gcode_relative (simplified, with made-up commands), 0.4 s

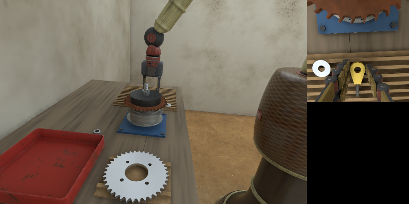R 672 12 35, 0 0 -100, 98 18 0, 36. Camera 465 744 356, 23 -89 -40, -96 -28 6

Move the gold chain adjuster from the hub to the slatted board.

G91 G1 X0.0 Y0.0 Z0.0 A0.0 B0.0 C0.0 S46.1
